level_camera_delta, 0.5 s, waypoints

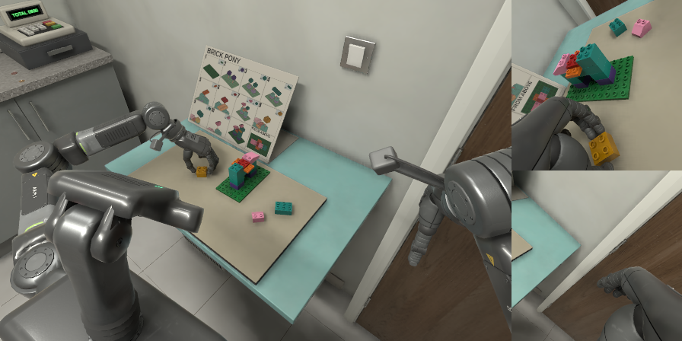R 257 386 268, 0 100 0, 53 0 85, 96, tips 15 -12 123, 21 106 124, 4 106 125, -13 107 122, -28 104 102. L -183 645 684, 0 100 0, -100 0 -1, 37, tips 15 -20 124, 24 -72 125, 7 -72 125, -10 -40 66, -21 -39 60. Base. Camera 681, -1 69 72, 100 1 0

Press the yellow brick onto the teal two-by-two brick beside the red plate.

R500500500 L501495500500500500478t501493499i500507500m499506500r500500500l500500500 B500500500
